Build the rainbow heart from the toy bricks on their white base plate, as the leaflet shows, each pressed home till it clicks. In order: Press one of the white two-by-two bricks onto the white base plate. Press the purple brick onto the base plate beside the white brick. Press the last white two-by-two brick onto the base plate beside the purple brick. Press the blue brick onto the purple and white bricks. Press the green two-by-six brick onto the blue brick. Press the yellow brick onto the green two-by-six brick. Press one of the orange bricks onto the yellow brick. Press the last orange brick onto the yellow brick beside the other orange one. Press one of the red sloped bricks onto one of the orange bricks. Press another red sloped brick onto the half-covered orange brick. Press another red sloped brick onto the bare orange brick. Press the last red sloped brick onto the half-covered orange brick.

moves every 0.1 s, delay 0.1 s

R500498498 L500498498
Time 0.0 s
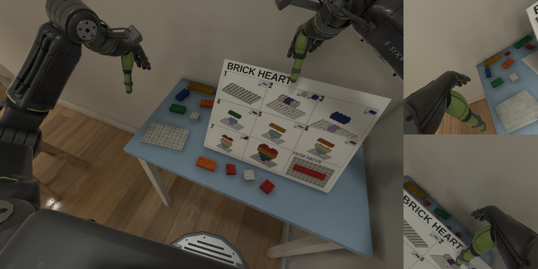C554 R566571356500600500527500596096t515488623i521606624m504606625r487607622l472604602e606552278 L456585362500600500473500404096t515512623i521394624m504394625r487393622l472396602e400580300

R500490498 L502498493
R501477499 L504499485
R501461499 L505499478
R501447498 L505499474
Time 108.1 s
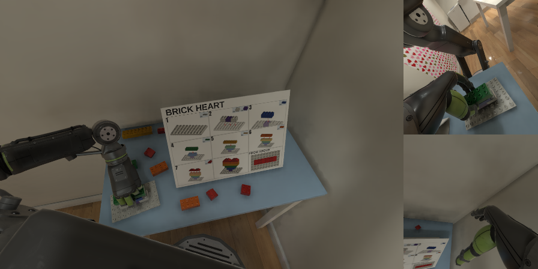C554 R567526356500600500527500596096t515488623i521606624m504606625r487607622l472604602e593524282 L444646294500600498464501593027t515475624i524434625m507433625r490457556l478458551e382578277

L502500498
L502500499
L501501499
L500502499
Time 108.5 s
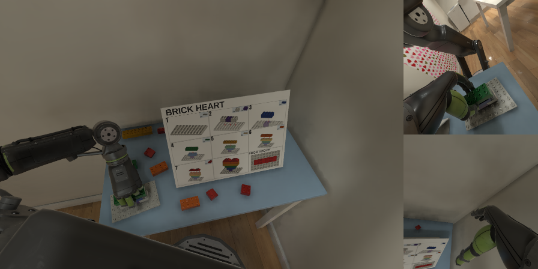C554 R567526356500600500527500596096t515488623i521606624m504606625r487607622l472604602e593524282 L445647294500600498464501593027t515475624i524434625m507433625r490457556l478458551e383579277

hold
hold
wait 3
L500505499t503477493i499512497m499510496r500500501l501500501
L500508499t505463486i497519494m499517493
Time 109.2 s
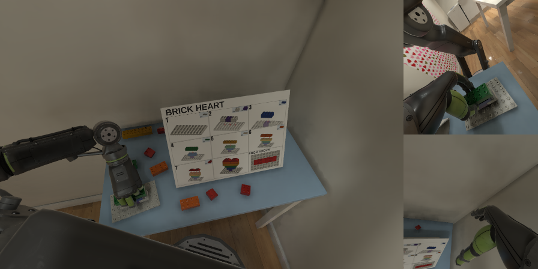C554 R566526356500600500527500596096t515488623i521606624m504606625r487607622l472604602e593524282 L445647294500600498464501593027t515475624i524434625m506433625r490457556l478458551e383579277

L500511499t505459481i497522492m499520491
L500514498t505459481i497522491
L500514498i497522492r500500499
L500515499
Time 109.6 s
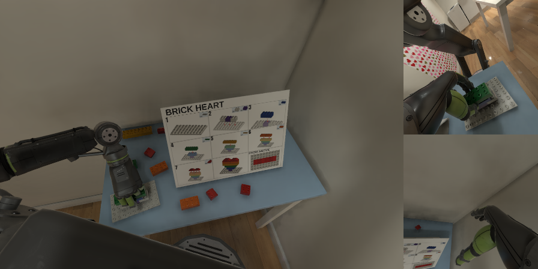C553 R567526356500600500527500596096t515488623i521606624m504606625r487607622l472604602e593524282 L445648294500600499464501593025t515475624i525436624m507435623r490457557l479458551e383580277

hold
L499512499
L499506499500500500500
L499500499
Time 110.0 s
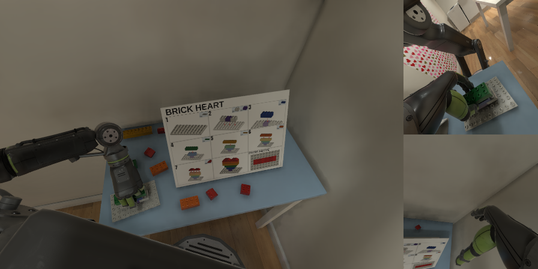C553 R567526356500600500527500596096t515488623i521606624m504606625r487607622l472604602e592524282 L445649294500600499464501593025t515475624i524436625m507435623r490457556l479458551e383580277

L500500499
L500501499500500500500
hold
hold
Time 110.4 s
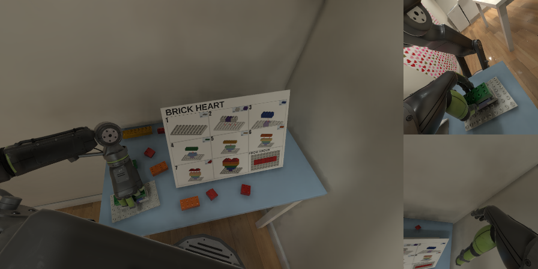C554 R566526356500600500527500596096t515488623i521606624m504606625r487607622l472604602e593524282 L445648293500600498464502593025t515475624i524435625m507435623r490457556l479458551e383579277

hold
hold
hold
L500498499t504464486i497518494m499515495l500500499
L500496499t503471491i498514496m499512497
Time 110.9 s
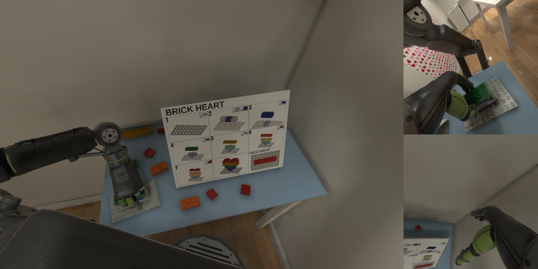C554 R566526356500600500527500596096t515488623i521606624m504606625r487607622l472604602e593524282 L445648293500600498464502593025t515475624i524435625m507435624r490457556l479458551e383579277

Lt502476493i498512496m499510497
Lt501480495i498511497m499509497
Lt501482495
Lt501483496i499509497m500507497
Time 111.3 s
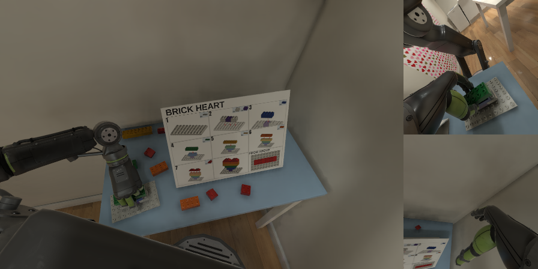C554 R567526356500600500527500596096t515488623i521606624m504606625r487607622l472604602e593524282 L445647293500600498464502593026t515476624i523434626m506434624r490457556l478458550e383579277

Lt501485497
Li500508498m500506498
Lt501485496i499507498
Li499506499m500505499
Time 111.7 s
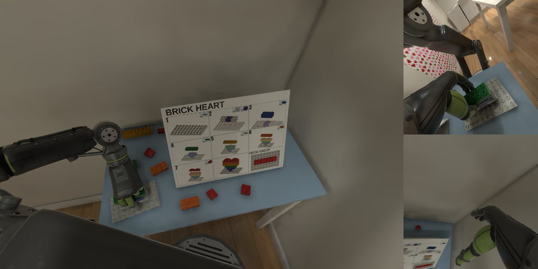C554 R567526356500600500527500596096t515488623i521606624m504606625r487607622l472604602e593524282 L445647293500600498464502593027t515476625i524435625m506434624r490457556l478458550e383579277

Lt501486496
Lt501486497i499507498
Lt501487497
hold
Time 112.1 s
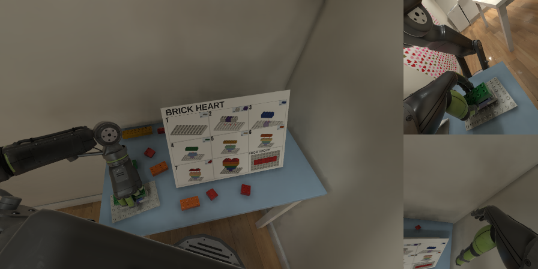C554 R567526356500600500527500596096t515488623i521606624m504606625r487607622l472604602e593524282 L445647293500600498464502593027t515476624i524434626m507434625r490457556l478458550e383579277

L499499499501500496500
L498499498502501493500
hold
hold
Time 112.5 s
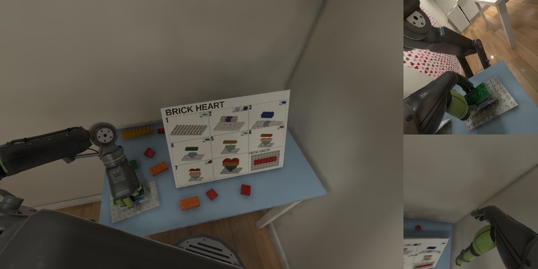C554 R567526356500600500527500596096t515488623i521606624m504606625r487607622l472604602e593524282 L444647293506600500465502594027t515476624i524434625m507434625r490457556l478458550e381576275

L501498499500500499500
hold
hold
L500499499
hold
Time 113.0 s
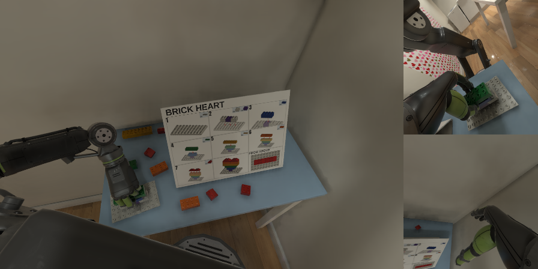C554 R567526356500600500527500596096t515488623i521606624m504606625r487607622l472604602e593524282 L444647293507600500465503594027t515476624i524434625m507434625r490457556l478458550e381576275

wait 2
L501500499499500500500
L501501499
L501501499499500499500i499506498m499506497
L502501499
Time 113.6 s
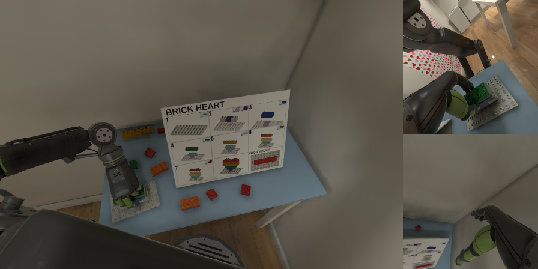C554 R567526356500600500527500596096t515488623i521606624m504606625r487607622l472604602e593524282 L444648293507600498465504594027t515476624i524434625m507434625r490457556l478458550e381577275

L501501499
L500502499
hold
hold
hold
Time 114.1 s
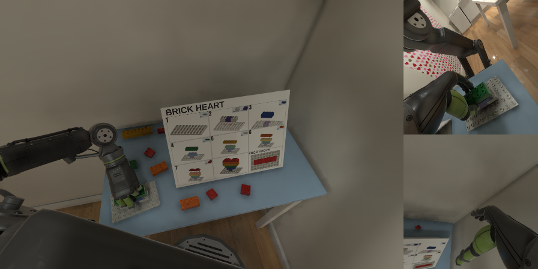C554 R567526356500600500527500596096t515488623i521606624m504606625r487607622l472604602e593524282 L444648293508600498465505594027t515476624i523434625m506434624r490457556l478458550e381577275

hold
Lt500488498
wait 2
L500505499t502477493i499511497m500511496r500500501l500500501
L500508498t504463485i498519494m500518492
L500510498t505458481i497521492m499520490
L500513498m499520491r499500500
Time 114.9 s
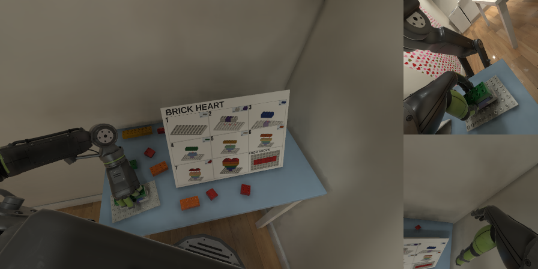C553 R566526356500600500527500596096t515488623i521606624m504606625r487607622l472604602e593524282 L444649294508600498465504594025t515475624i523435625m506435623r490457557l478458551e381578275

L500513498t505458481i497521492m499518494
L500511499r500500499
hold
L500509498
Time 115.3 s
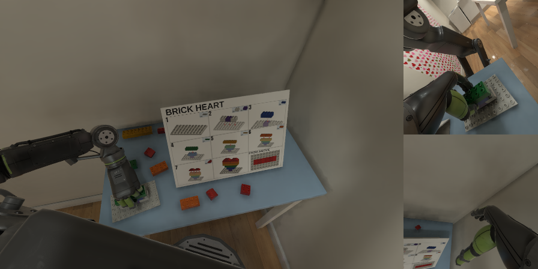C553 R567526356500600500527500596096t515488623i521606624m504606625r487607622l472604602e593524282 L444651294508600498465504594024t514474624i522435625m506435624r490457556l478458551e382579276

L500502498
L500497498
L501497498
hold
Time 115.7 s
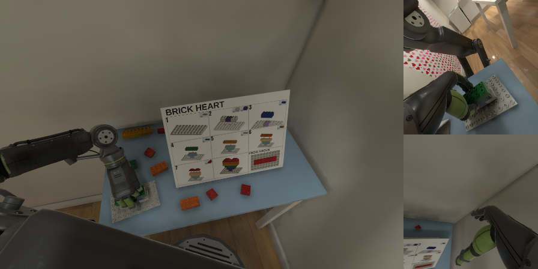C554 R567526356500600499527501596096t515488623i521606624m504606625r487607622l472604602e593524281 L445650293508600498465505594025t514475624i523435625m506434625r490457556l478458551e382578275

hold
hold
hold
hold
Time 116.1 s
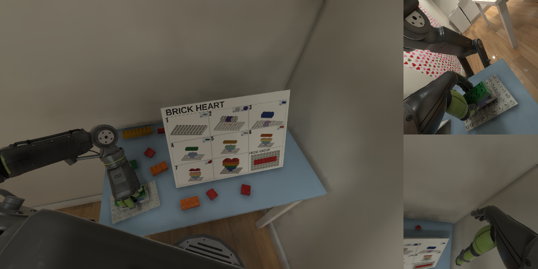C554 R567526356500600500527500596096t515488623i521606624m504606625r487607622l472604602e593524282 L445650293508600498465505594025t514475624i523435625m506434625r490457556l478458551e382578275

hold
L500498499t502477493i499512497m500510496
L500497499t501500500i500501500m500501500
Lt500502500i500498500m500498500
Lt500504500i500496500m500496500
Lt500509500i500489500m500489500r500501502l500501501
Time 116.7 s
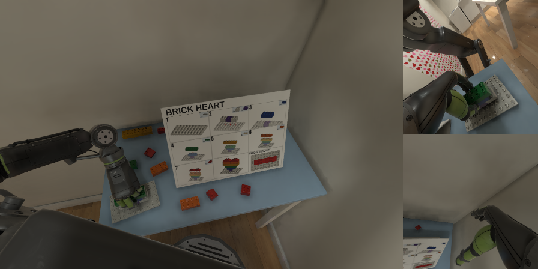C554 R567526356500600500527500596096t515488623i521606624m504606625r487607622l472604602e593524282 L445649293508600498465505594030t515478624i523433625m506433625r490457556l478458551e381578275

L501496499i500490500m500490500r500503503l501503503
L501484499500499500500t500504500i501494500m500495500r500502506l500501503
L500470501501497499500i501499500r500501504l501501506
L498458511501491496500t500498500
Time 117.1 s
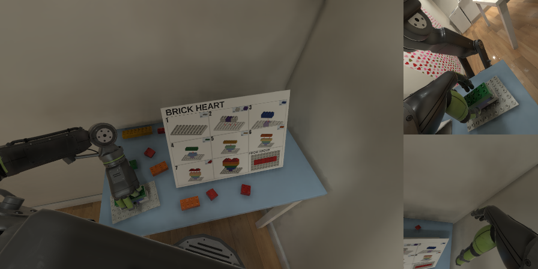C554 R567526356500600500527500596096t515488623i521606624m504606625r487607622l472604602e593524281 L445645293508600498464505593047t515485624i523423625m506423625r490460561l478460554e380573275

L495455524500484493500r500500502l501501504
L492472541501479491500r500500502l500500502
L490493555503475489500r500500502l500500501
L488506560504473488500r500500502
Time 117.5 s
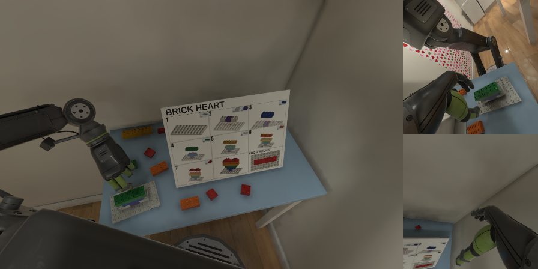C553 R567526356500600500527500596096t515488623i521606624m504606625r487607622l472604602e593524282 L442631308519598503442508581044t515483624i524423626m506424625r490460563l479461559e377564274

L488511559506471489500r500500502
L489512558508470489500
L489512557509471490500
L490513557509473492500e508521505
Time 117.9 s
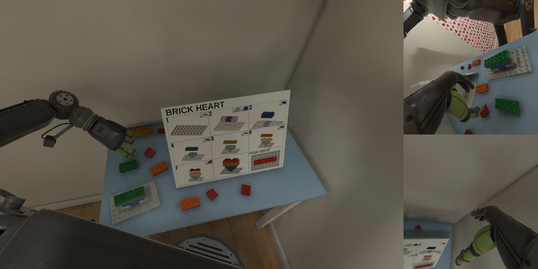C554 R567526355500600500527500596096t515488623i521606624m504606625r487607622l472604602e593524281 L438635334530593522415516550044t515483624i524423626m506424625r490460566l479461559e379571274

L490513556509475494500
L491513552508479495500
L493513543506484497500
L496513531505491499500
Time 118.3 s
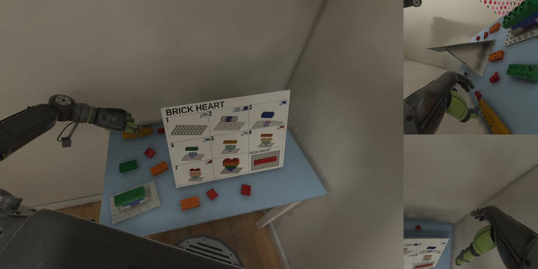C554 R567526355500600500527500596096t515488623i521606624m504606625r487607622l472604602e593524281 L434641359528586542404521521044t515483624i524423626m506424625r490460566l479461559e385581278

L498512519503495500500
L499508508
hold
hold
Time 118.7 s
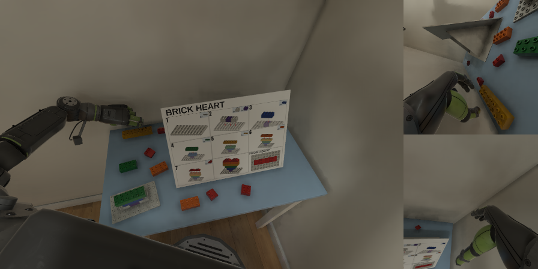C554 R567526355500600500527500596096t515488623i521606624m504606625r487607622l472604602e593524281 L433645367525585546403521515044t515483624i524423626m506424625r490460566l479461559e388586281

hold
hold
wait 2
Lt500488500i500512500m501511500
hold
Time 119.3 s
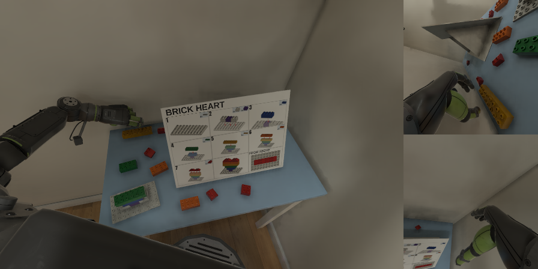C554 R567526355500600500527500596096t515488623i521606624m504606625r487607622l472604602e593524281 L433645367525585546403520515044t515483624i524424626m506424625r490460566l479461559e388586281

Lt500489500i500513500m500512500
Lt500489500i500509500m500511500
Lt500491500m500505500
Lt500497500i500505500m500505500
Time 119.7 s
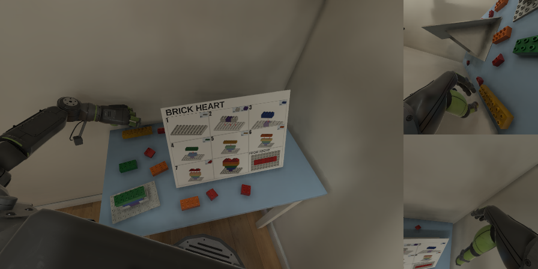C554 R567526355500600500527500596096t515488623i521606624m504606625r487607622l472604602e593524281 L433645367525585546403520515013t515468625i524439626m507440625r490460566l479461559e388586281

Li500502500m500501500
Lt500496499i499504499m500503499
L501503500t500498500i500501499m500501500
L500511502t501496499i500503499m500502499
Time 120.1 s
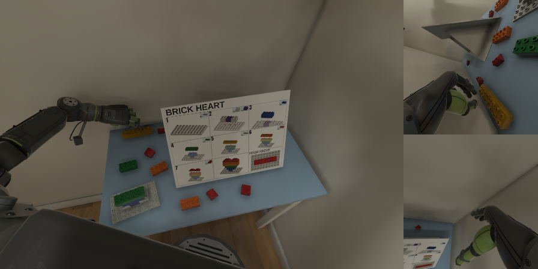C554 R567526355500600500527500596096t515488623i521606624m504606625r487607622l472604602e593524281 L433646367525585546403520515006t515464624i523444625m507443625r490460566l479461559e389586281

L499516502t501493498i500504499m499504499r500500498l500500498
L500516501t500498500i499500500m500501500r500500501l501500500
L501513500t499502501i500498501m500499501r500500501l500500501
L501509499
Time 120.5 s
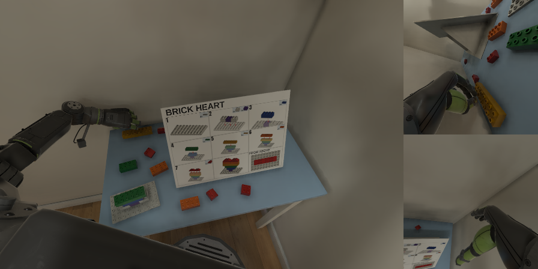C554 R567526355500600500527500596096t515488623i521606624m504606625r487607622l472604602e593524281 L432653368525585546403521515000t516460623i523446625m506445624r490460565l479461559e393591283

L501505499t500503501
L500504498
L499505494i501498500
L497505487i501497500
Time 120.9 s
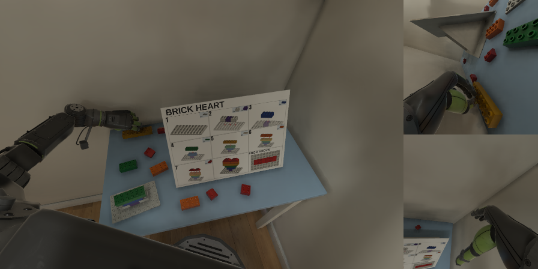C553 R567526356500600500527500596096t515488623i521606624m504606625r487607622l472604602e593524282 L432654369526584547403521515003t514462624i523445625m506443625r490460566l478461560e393591283

L494505480t501502500i501497501
L493504475i501497501e486492484
L494500477e486489485
L495500480t503502501i500501500
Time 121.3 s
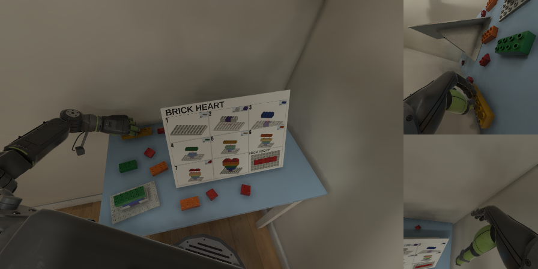C554 R566526355500600500527500596096t515488623i521606624m504606625r487607622l472604602e593524281 L430655360525585547403520515005t513462624i524442626m506443625r490460566l478461560e387588276

L497500486
L499500493t504502501
L500497497
L501491498
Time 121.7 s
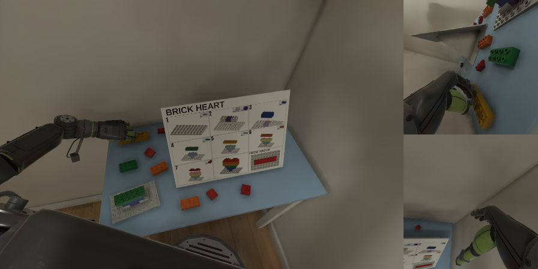C554 R567526356500600500527500596096t515488623i521606624m504606625r487607622l472604602e593524282 L429655356525585547403520515004t513463624i524443626m506443625r490460566l478461560e385586274

L501483498t504502501
L501475498t500501500
L500478498t498499500
L501489498
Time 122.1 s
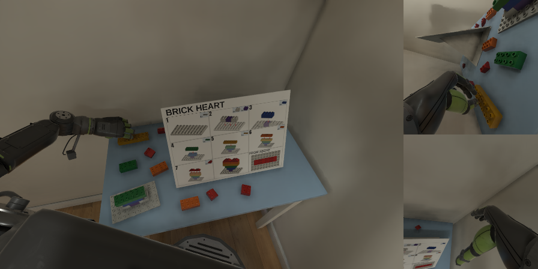C554 R567526355500600500527500596096t515488623i521606624m504606625r487607622l472604602e593524281 L429648356525585546403520515006t517465625i524443626m506443625r490460566l478461560e382581273

hold
hold
hold
hold
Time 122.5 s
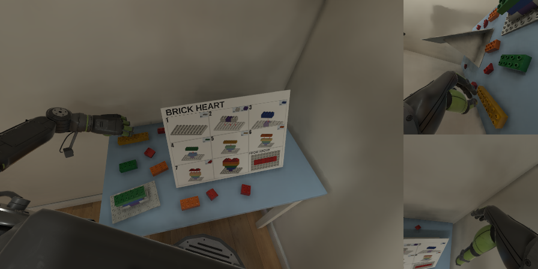C554 R567526355500600500527500596096t515488623i521606624m504606625r487607622l472604602e593524281 L429646356525585546403520515005t515463625i524443626m506443625r490460566l478461560e382580273

hold
hold
L502496503498493501500t500511500i500489500m500488500
L505495508496484502500t500522500i499481500m500478500
L505497506493476502500i500480500m500479500
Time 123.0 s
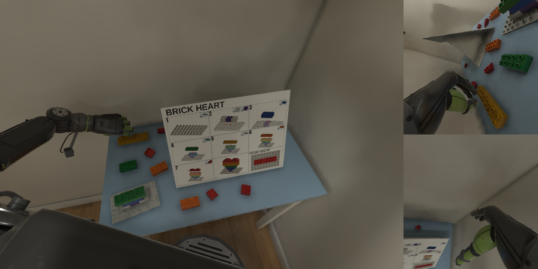C554 R567526355500600500527500596096t515488623i521606624m504606625r487607622l472604602e593524281 L429646357521586546402520507016t515468625i524438626m506437625r490460566l478461560e381578272

L505499502492471502500m500488500
L503499501493475501500
L502499501495481500500
L502499500496484499500e499485508
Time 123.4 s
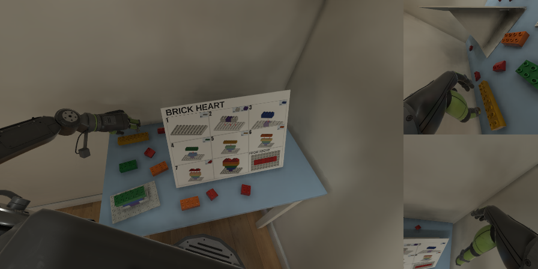C554 R567526355500600500527500596096t515488623i521606624m504606625r487607622l472604602e593524281 L430646359502591540406516469049t515485625i524421626m506421625r490460566l478461560e378571273

L502499500496485499500
L502499500496485499500
L503499499496486499500
L502499499496487499500
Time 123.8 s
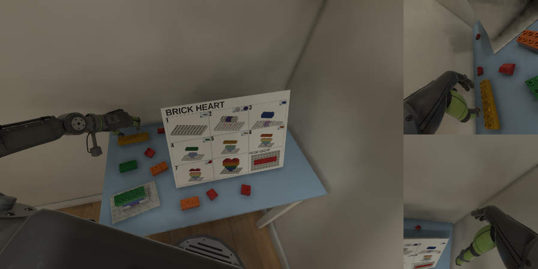C554 R567526355500600500527500596096t515488623i521606624m504606625r487607622l472604602e593524281 L430647359494594534416514448049t515485625i524421626m506421625r490460566l478461560e378566276

L501499500496487499500
L501500500496486499500e502512498
L502500500495480498500
L502501501493472496500
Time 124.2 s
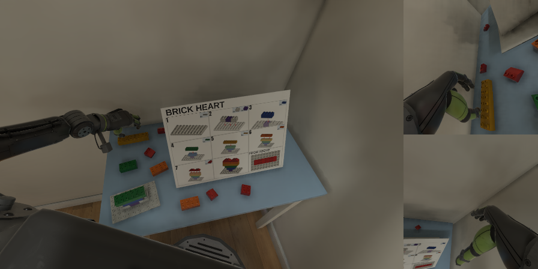C554 R567526355500600500527500596096t515488623i521606624m504606625r487607622l472604602e593524281 L430647359489596526429511430049t515485625i524421626m506421625r490460566l478461560e379570275

L501500503493468494500
L500500502493467493500
L500501501494467493500
L500502501495467492500
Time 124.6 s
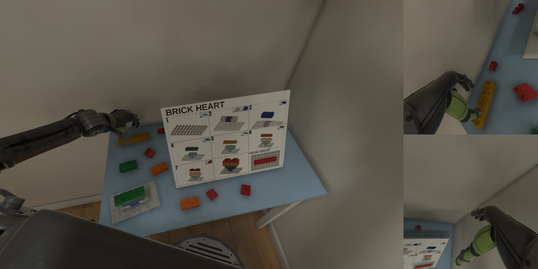C554 R567526355500600500527500596096t515488623i521606624m504606625r487607622l472604602e593524281 L430648360490599510471506405049t515485625i524421626m506421625r490460566l478461560e382580275

L500502501496468492500
L499503500496469492500
L499502500498479494500
L500500499499491498500
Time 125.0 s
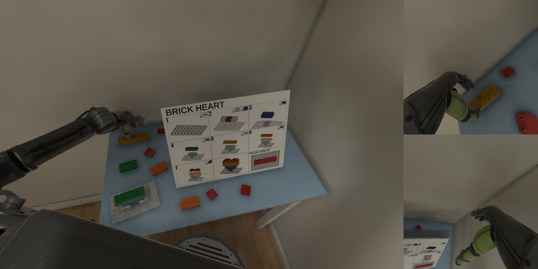C554 R567526355500600500527500596096t515488623i521606624m504606625r487607622l472604602e593524281 L430650360500600501517501402049t515485625i524421626m506421625r490460566l478461560e387589276

hold
hold
hold
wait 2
L501509497t500495500i500502500m500501500
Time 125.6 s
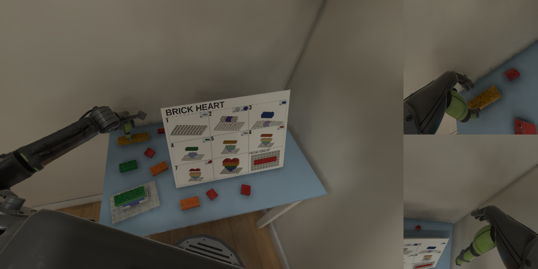C554 R567526355500600500527500596096t515488623i521606624m504606625r487607622l472604602e593524281 L430650360500600500521500402049t515485625i524421626m506421625r490460566l478461560e388589276

L500519495t500491499i499504499m500504499r500500498l501500498
L500520495t500496500i500502500m500501500r499500500l501500500
L500515498t500493499i500504500m500504500r500500499l500500499
L501508499t500503500i500501500m500501500r500500501l500500501
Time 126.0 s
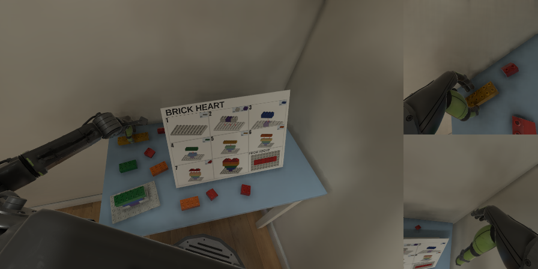C554 R567526355500600500527500596096t515488623i521606624m504606625r487607622l472604602e593524281 L430657359500600500521500402041t515479624i524424625m506423625r490460565l479461559e389593275

hold
Li500499500
hold
L500499498t500495500i500505500m500504500
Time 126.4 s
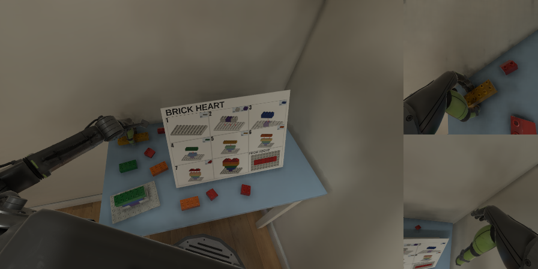C554 R567526355500600500527500596096t515488623i521606624m504606625r487607622l472604602e593524281 L430659359500600500521500402042t515482624i524425625m506424625r490460566l479461560e390593275

Lt500495500i500505500
L500500499t500495500i500505500m500504500
Lt500496500i500505500m500504500
L501499499t500496500i500505500m500504500
